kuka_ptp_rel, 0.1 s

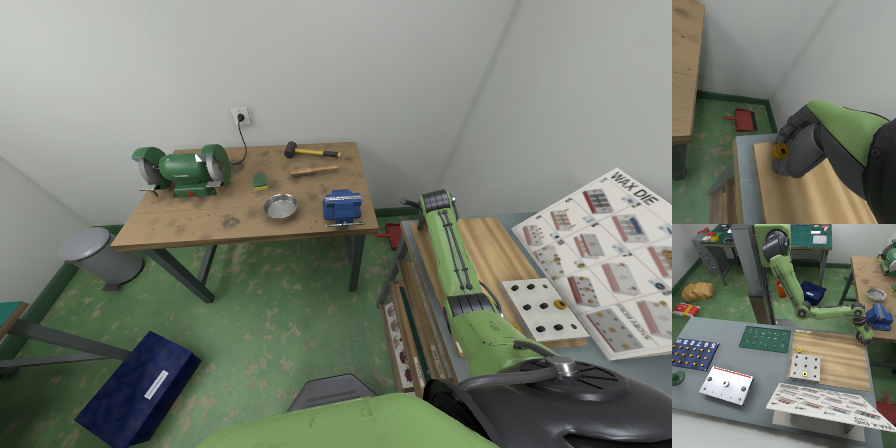R joints 25 24 80 -76 38, 593 -401 27, 0 0 -100, 74 -68 0, 23, tips 15 25 125, 24 63 126, 7 64 126, -10 40 66. Torso joints 748. Base. Camera 126 -12 648, 63 -10 -77, -15 -99 0

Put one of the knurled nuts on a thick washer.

GRIP(7.4)
SET_thumb({thumb_x -0.1, thumb_y 7.4, thumb_z -1.9})
SET_index({index_x 0.1, index_y -3.5, index_z -0.9})
SET_middle({middle_x -1.0, middle_y -2.9, middle_z -0.8})
SET_ring({ring_x 0.0, ring_y -0.4, ring_z -2.6})
